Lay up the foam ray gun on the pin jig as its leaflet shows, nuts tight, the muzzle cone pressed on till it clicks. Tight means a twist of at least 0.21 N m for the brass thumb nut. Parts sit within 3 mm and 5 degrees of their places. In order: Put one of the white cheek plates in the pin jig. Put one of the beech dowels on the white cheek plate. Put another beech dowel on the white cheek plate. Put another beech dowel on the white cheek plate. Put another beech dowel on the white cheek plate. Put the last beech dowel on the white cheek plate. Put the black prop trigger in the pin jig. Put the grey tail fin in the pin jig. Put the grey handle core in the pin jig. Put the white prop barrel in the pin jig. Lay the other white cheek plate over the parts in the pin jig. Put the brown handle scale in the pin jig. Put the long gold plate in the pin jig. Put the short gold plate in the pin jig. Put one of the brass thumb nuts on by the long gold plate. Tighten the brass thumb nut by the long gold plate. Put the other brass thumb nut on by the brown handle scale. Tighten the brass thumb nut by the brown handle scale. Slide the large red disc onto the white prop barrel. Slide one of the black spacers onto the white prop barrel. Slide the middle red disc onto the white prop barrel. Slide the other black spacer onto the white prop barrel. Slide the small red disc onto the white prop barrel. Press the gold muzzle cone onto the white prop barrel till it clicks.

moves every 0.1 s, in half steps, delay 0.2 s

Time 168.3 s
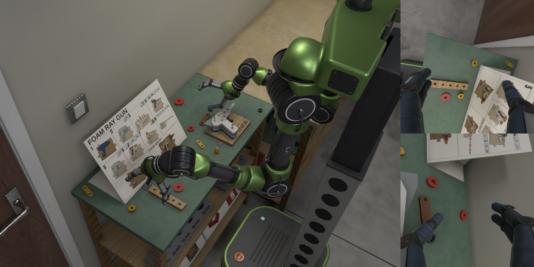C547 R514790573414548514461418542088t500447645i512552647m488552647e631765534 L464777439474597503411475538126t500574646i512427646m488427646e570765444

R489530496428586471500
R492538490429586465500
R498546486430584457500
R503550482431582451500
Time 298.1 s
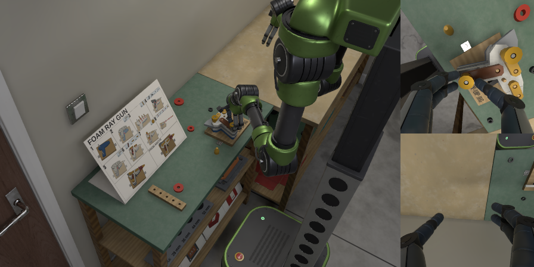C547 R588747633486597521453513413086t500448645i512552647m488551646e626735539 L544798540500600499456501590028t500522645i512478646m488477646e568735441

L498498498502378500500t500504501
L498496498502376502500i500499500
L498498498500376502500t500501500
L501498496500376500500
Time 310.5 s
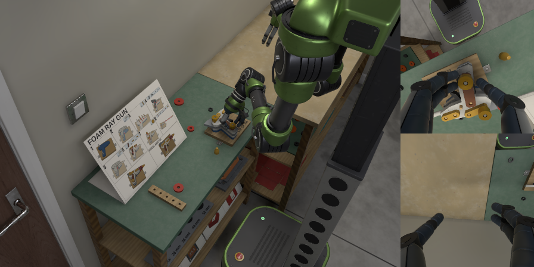C547 R588747633486597521453513413086t500448645i512552647m488551646e626735539 L544798539501600500411501454032t500525646i512477646m488476647e566734462

Lt500494500m500506500
Lt500494500i500505500m500506500
Lt500494500i500506500m500501500
Lt500494499i500506499
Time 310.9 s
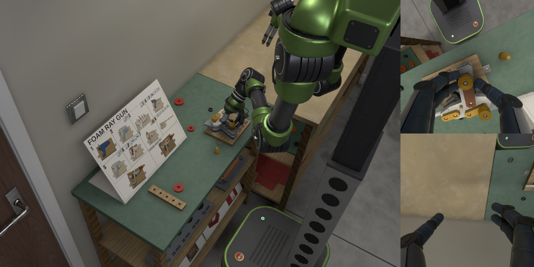C547 R588747633486597521453513413086t500448645i512552647m488551646e626735539 L544798540501600500411501454023t500520646i512480647m488480647e566734462

Lt500496499i500503499m500505499
Lt500491496i500507497m500510497
Lt500489495i500509496m500512496
L500498498500504500500m500511496
L500498498500528500500
L500498500500552500500m500510497
L500498498500548500500
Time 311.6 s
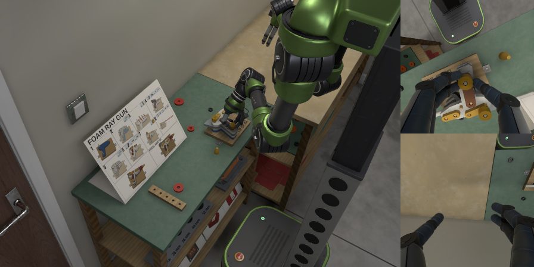C547 R588747633486597521453513413086t500448645i512552647m488551646e626735539 L544798540502600500411501455019t500518645i512482646m488481647e566734461

Lt500489496i500509497
Lt500488496i500510497m500510497
L501498496t500486494i500511496m500511496
Li500512496
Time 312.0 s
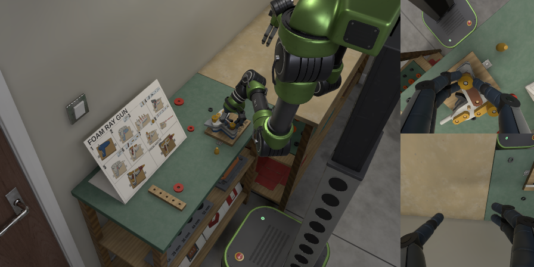C547 R588747633486597521453513413086t500448645i512552647m488551646e626735539 L543798540502600500403501477017t500517645i512482646m488483647e567734458

hold
L501498496502522500500
L502498498500560500500
L502498498500594500500
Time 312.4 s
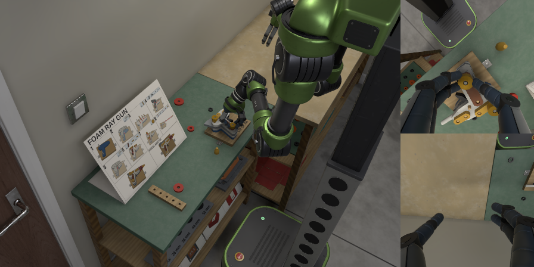C547 R588747633486597521453513413086t500448645i512552647m488551646e626735539 L543798540502600500402502480017t500516645i512482646m488483647e567734458

L502498498500612502500
L503498496502618502500
L503498496502620502500
L503498494502620500500i500514495m500507497
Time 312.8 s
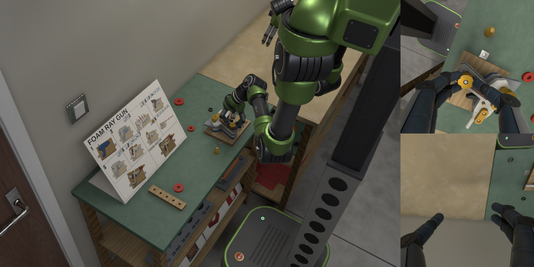C547 R588747633486597521453513413086t500448645i512552647m488551646e626735539 L544798541501600499407502537017t500517645i512481647m488485646e567735449

L499498492502620502500i500515495m500503499
L495498491502598502500i500517494m500499500
L493498491504562503500i500515495m500503498
hold
